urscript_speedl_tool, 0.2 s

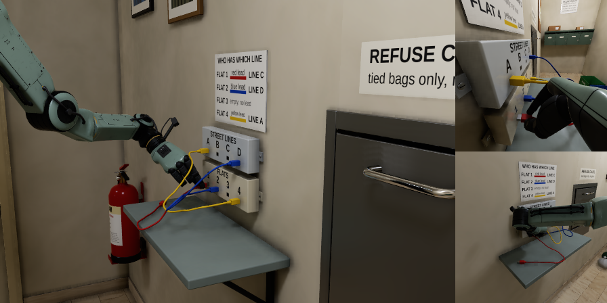R -89 334 1311, 60 79 13, 30 -7 -95, 1, tips 17 43 148, 21 71 151, 8 54 75, -13 52 68. Camera 434, 0 18 98, 100 0 0

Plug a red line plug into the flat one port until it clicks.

speedl(in_tool([0.005, 0.009, 0.003, 0.37, -0.04, 0.29]), a=5)
rq_move(255)
set_thumb([0.000, 0.000, 0.000])
set_index([0.000, 0.000, 0.000])
set_middle([0.000, 0.000, 0.000])
set_ring([0.000, 0.000, 0.000])
